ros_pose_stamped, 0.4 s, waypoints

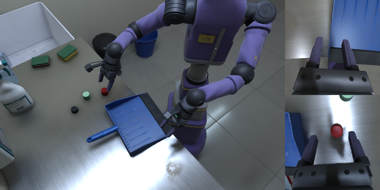R 239 -446 74, 30 -30 -91, -71 -71 0, 58. L 434 -158 75, 37 -50 -78, -80 -59 0, 36. Camera 831 -200 843, -58 -7 -81, -12 99 0
right_pose: {position: {x: 0.2388, y: -0.4462, z: 0.0736}, orientation: {x: 0.902, y: -0.374, z: 0.198, w: 0.083}}
right_gripper: {position: 0.0580}
left_pose: {position: {x: 0.4338, y: -0.1580, z: 0.0755}, orientation: {x: 0.843, y: -0.426, z: 0.294, w: 0.147}}
left_gripper: {position: 0.0360}

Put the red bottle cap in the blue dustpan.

right_pose: {position: {x: 0.2373, y: -0.4576, z: 0.0278}, orientation: {x: 0.904, y: -0.370, z: 0.198, w: 0.081}}
left_pose: {position: {x: 0.4447, y: -0.1684, z: 0.0292}, orientation: {x: 0.845, y: -0.422, z: 0.294, w: 0.147}}
